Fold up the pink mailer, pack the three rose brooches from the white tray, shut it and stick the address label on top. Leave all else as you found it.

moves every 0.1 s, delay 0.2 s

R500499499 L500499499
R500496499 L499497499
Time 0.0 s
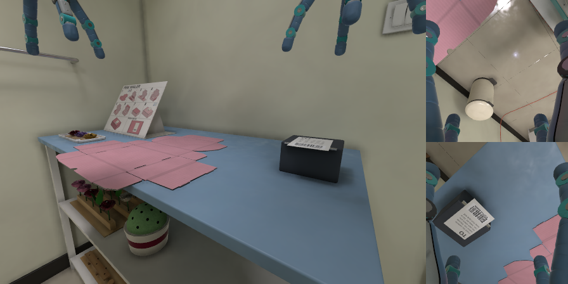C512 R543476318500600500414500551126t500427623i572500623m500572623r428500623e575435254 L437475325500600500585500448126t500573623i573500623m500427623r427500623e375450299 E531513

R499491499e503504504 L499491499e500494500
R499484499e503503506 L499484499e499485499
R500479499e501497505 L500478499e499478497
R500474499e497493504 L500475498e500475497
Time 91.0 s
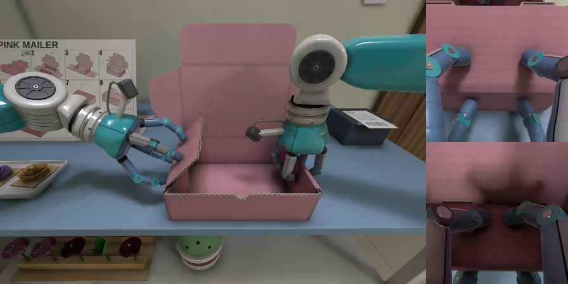C532 R540561321510599500568493573011t500482619i519500619m500507619r494500619e599501286 L481548318585553501538440429068t500540623i542500623m500459623r459500623e382507270 E500532

Ri479502488r526501477 L507504500499499531500m500502500r502500500
Ri479502488r526501477 L505504500499500526500i498500500r503500499
Ri479502488r526501477 L503503500500500519500m500502500
Ri479502488r526502477 L501502499500500511500r503500499
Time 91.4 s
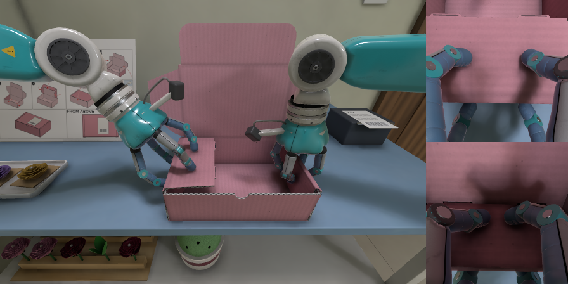C532 R540561321510599500568493573011t500482619i519500619m500507619r494500619e598501286 L484551318554584501560462430067t500540623i540500623m500459623r457500624e392491285 E500532

Ri479502488r526502477 L500502499500500505500r503500500
Ri479502488r526502477 Lr503500500
Rt500512494i479502488r526502477 Li500500501
Ri479502488r526502477 L500502499499500502500
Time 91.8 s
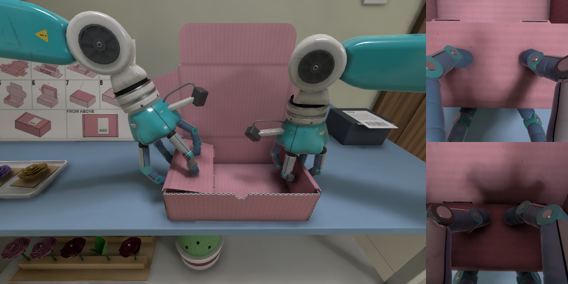C532 R540561321510599500568493573011t500482619i519500619m500507619r494500619e598501286 L484552318538592501566474430066t500540623i539500623m500460623r459500623e398487290 E500532

Ri479502488r526502477 L500505500499500508500
Ri479502487r526502476 L500508501499501516500t500496500i496500501m500504500r501500500
Ri479502487r526502476 L500511501500501520500t500488500i488500500m500512500
Ri479502487r526502476 L499512501500500521500t500495500i495500500m500505500r499500500
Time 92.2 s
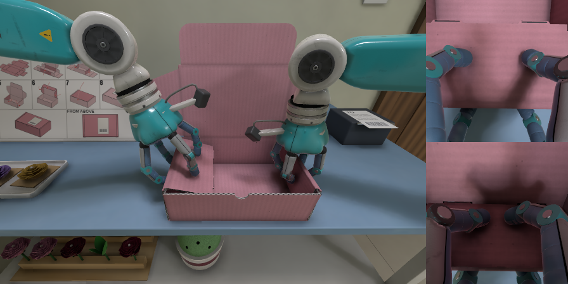C532 R540561321510599500568493573011t500482619i519500619m500507619r494500619e598501286 L484552318534594501567476430066t500540623i540500623m500460623r460500623e401486291 E500532

Ri479502488r526502477 L498510500500499518500t500499500i498500500m500501500r502500500
Ri479502488r526502477 L498509500500500514500t500497498i493500497m500508497r510500498
Rt500510495i482502490m500478482r524502480 L498506500500500508500
Rt500512493i479502487m500475478r526502476 L498502500m500507498
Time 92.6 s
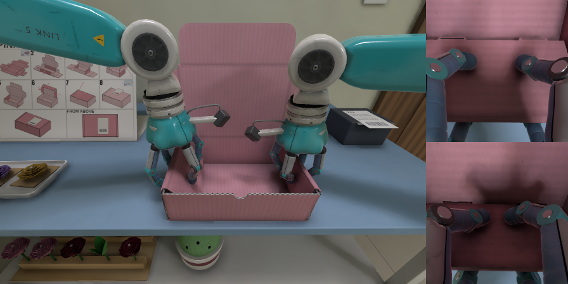C532 R540561321510599500568493573011t500482619i519500619m500507619r494500619e598501286 L484557318507600500571495429055t500533623i535500624m500466624r461500623e414484296 E500532

Ri479502487r526502476 L498500500t500494499i491500499m500508499r507500499
Ri479502487r526502476 Lt500494499i491500498m500508498r507500499
Ri479502488m500475479r526502477 L499500499t500493499i489500498m500510498r508500499
Ri479502488r526502477 Lt500493499i489500497m500512497r510500498
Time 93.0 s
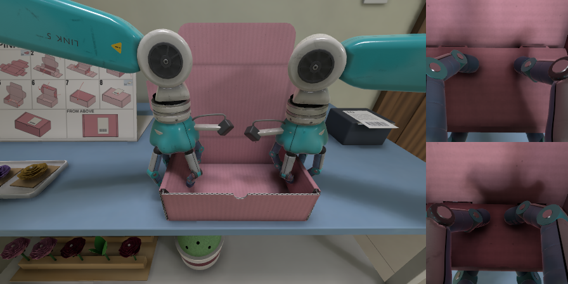C532 R540561321510600500568493573011t500482619i519500619m500507619r494500619e598501286 L483559319500600500571500429047t500530622i532500622m500470622r469500622e417484296 E500532

Ri479502488r526502477 L500500499t500493498i489500497m500513496r511500497
Ri479502487r526502476 Lt500493498i489500497m500513496r511500496
Rt500512494i478502487r526502476 Lt500494498m500513495r511500496
R499499499i478503487r526502476 L501499499i492500497m500513495r511500496
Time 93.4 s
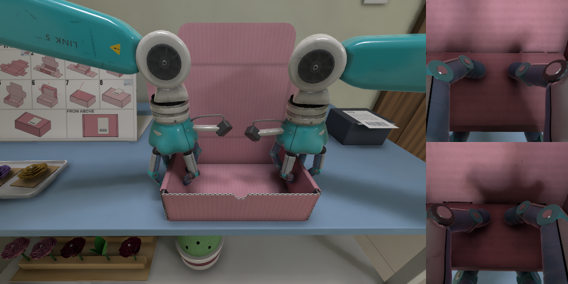C532 R540561321510600500568493573011t500482619i519500619m500507619r494500619e598501286 L482560319500600500571500429034t500523621i523500621m500476621r475500621e417484296 E500532

Ri478503487r526502476 Lt500496499i491500497m500514495r511500496
Ri478503487r526502476 L501500499t500495498i489500496m500515494r512500495
Ri478503487r526502476 Lt500494497i488500495m500516493r513500494
Ri478503487r526502476 Lt500494497i487499494m500517492r514499493
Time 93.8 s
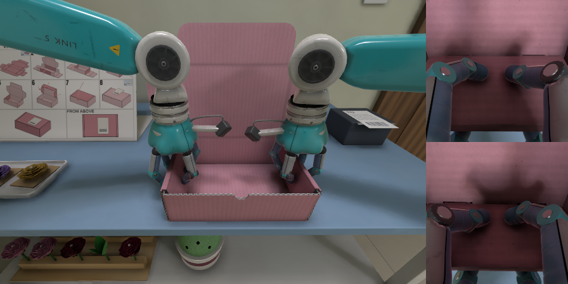C532 R540561321510600500568493573011t500482619i519500619m500507619r494500619e598501286 L482560319500600500571500429029t500520620i521500620m500478621r478500620e417484296 E500532

Ri478503487r526502476 Lt500493497i486499494m500518492r515499493
Ri478503488r526502476 L501500499t500493497i485499493m500519491r516499492
Ri478503488r526502476 Lt500492496i484499492m500520490r517499492
Ri478503488r526502476 Lt500492496i483499492m500521489r518499491
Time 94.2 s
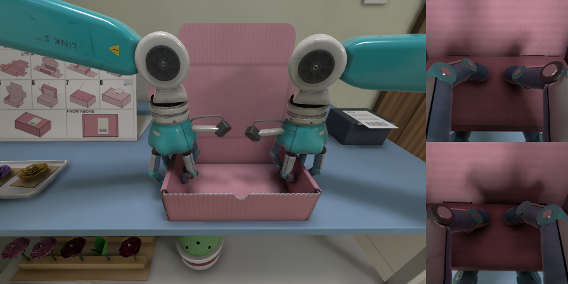C532 R540561321510600500568493573011t500482619i519500619m500507619r494500619e598501286 L482560319500600501571500429027t500519620i521500620m500479621r478500620e417484296 E500532

Ri478503487r526502476 Lt500491496i482499491r519499491
Ri478503487r526502476 Lt500491496i481499491m500522488r519499490
Ri478503487r526502476 Lt500491496i482499490m500522487r519499489
Ri478503487r526502476 Lt500492496i482499491m500522487r520499489
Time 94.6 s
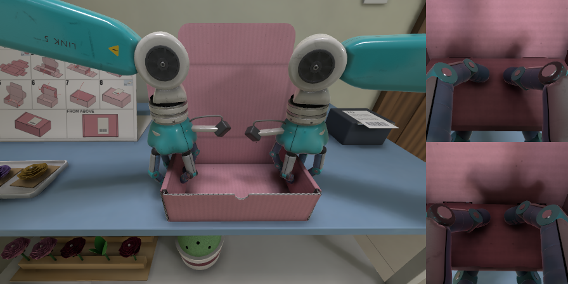C532 R540561321510600500568493573011t500482619i519500619m500507619r494500619e598501286 L482560319500600501571501429024t500517619i519500620m500480620r480500620e416484296 E500532

Ri478503487r527502476 Lt500492496i484499491m500522487r519499489
Ri478503487r527502476 Lt500489495i482499490m500525485r522499487
Ri478503487r527502475 Lt500488493i480500487
Ri478503487r527503475 Lt500487493i479500486m500525484r522500486
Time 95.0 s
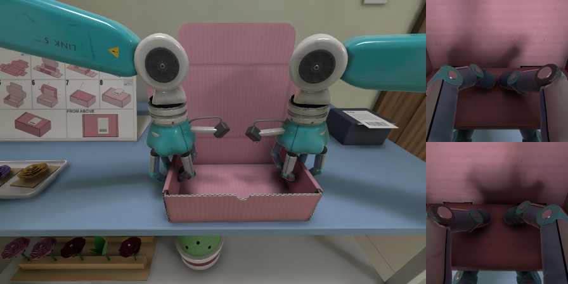C532 R540561321510599500568493573011t500482619i519500619m500507619r494500619e599501286 L481560319499600500571501429013t500512617i512500617m500486618r486500617e416484296 E500532

Ri478503487r527503475 Lm500525483r523500485
Ri478503487r527503475 Li479500485
Ri478503487r527503475 Lt500488492
Ri478503487r527503475
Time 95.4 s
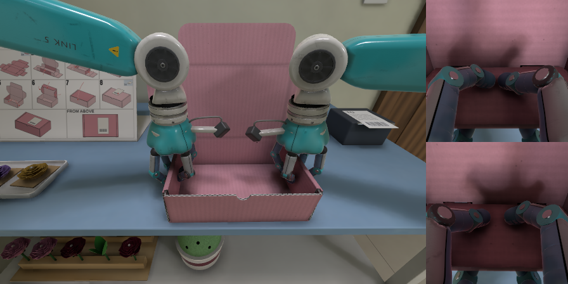C532 R540561321510599500568493573011t500482619i519500619m500507619r494500619e599501286 L481560319499600500571501429012t500511618i512500618m500486619r486500618e417484296 E500532

Rt500508496i485502492m500482487r519502485 L503498499t500489493i480500486m500524484r522500486
R496499498t500502499i496501498m500495497r505501497 L501498499t500497498i490500494m500514492r512500494
R495499498t500499500i501500500m500501500r499500500 L500498500t500510503i507500502m500496501r495500502
Rt500498500i503500500m500502500r498500500 Lt500518505i517500505m500486504r485500505
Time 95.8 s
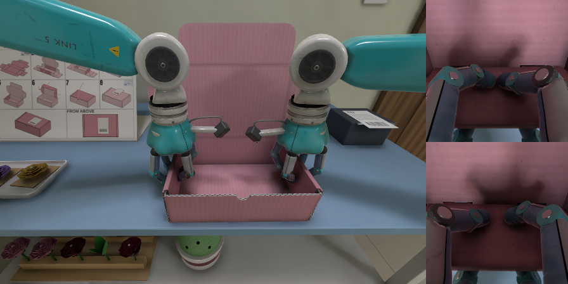C532 R540561321510599500568493573011t500482619i519500619m500507619r494500619e599501286 L481560319499600500571501429012t500511618i512500618m500486619r486500618e417484296 E500532

Rt500497500i504500500m500503500r497500500 Lt500519505i519500506m500483504r483500505
Rt500494501i507500501m500507500r493500500 Lt500512503i515500504m500484503r484500504
R500497499500500501500t500490502i509500502m500519502r481500502 L500497499t500504501i506500501m500492501r493500501
R500491500500501503500t500488503i507500503m500520503r479500503 L500491500m500499500r499500500
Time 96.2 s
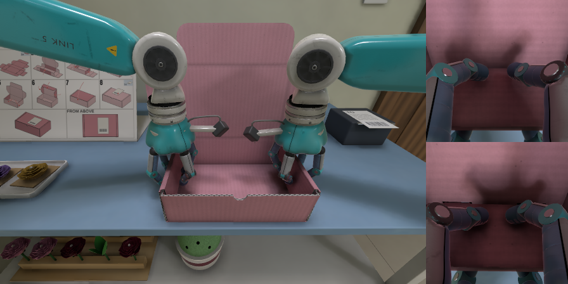C532 R539561321510600500568493573017t500479619i521500619m500510620r491500620e598501286 L481560319500600500571500429037t500526622i524500622m500476622r476500623e416484296 E500532

R501483500500502506500t500494503i504500503m500514503r486500503 L500482500t500499500r502500499
R502473500500502507500t500500502i501500502 L500473500
R505467500500502506500 L496468500
R511468500 L489468500m500501500
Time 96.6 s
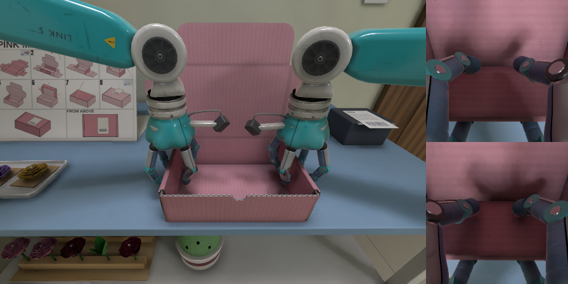C532 R539557321505600500569496572046t500468622i529500622m500527622r473500622e600500286 L481557319500600500571500429047t500530623i530500623m500469623r469500624e415482296 E500532

R514476500 L486476500
R509493499 L491494499
R503509499 L497509499
R500516499 L499516499
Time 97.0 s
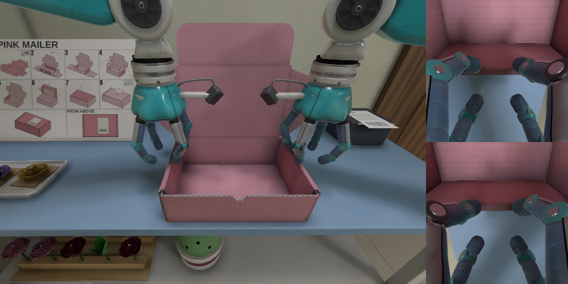C532 R543545321500600500571500571045t500471623i529500623m500529623r471500623e607495285 L477544320500600501571500429046t500529623i530500623m500471623r470500623e410475296 E500532

R500514500 L500514500
R501514499 L500508500
Ri501500501 Li499500500
Rt500499501 L499501501
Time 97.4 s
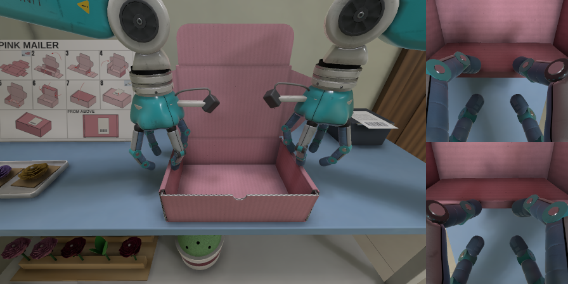C532 R543548322499600500570501571045t500471623i528500622m500529623r471500623e606497285 L477550320500600501571500429046t500530623i530500623m500471623r470500623e411478296 E500532

R501510499t500502500i497500500m500495499r505500499 L499497501
R501500499t500506499i491500498m500489497r510500497 L499487501t500499499i498500500
R501492499t500509498i486500496m500485495r515500495 L499480501t500498499
R500491499i489500497m500490497r510500497 L500484500
